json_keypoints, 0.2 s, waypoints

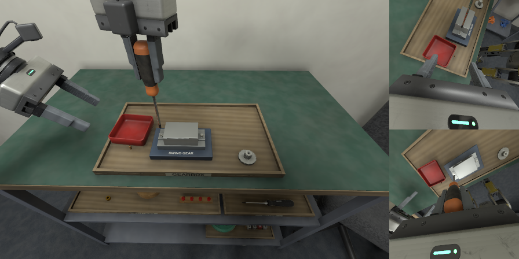R 407 106 224, 0 0 -100, -26 -97 0, 29. L 388 253 139, 13 -64 -75, -98 -21 0, 75. Base. Head 3 46. Camera 120 4 377, 69 4 -72, 6 -100 0
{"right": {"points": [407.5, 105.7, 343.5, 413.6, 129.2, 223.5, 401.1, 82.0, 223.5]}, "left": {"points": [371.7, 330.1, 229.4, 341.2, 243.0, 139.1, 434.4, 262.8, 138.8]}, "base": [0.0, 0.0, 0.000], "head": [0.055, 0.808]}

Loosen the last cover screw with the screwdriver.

{"right": {"points": [407.5, 105.7, 334.5, 417.5, 122.2, 214.5, 397.3, 89.0, 214.5]}, "left": {"points": [372.2, 330.3, 228.5, 341.6, 242.3, 139.1, 434.9, 261.6, 138.9]}}
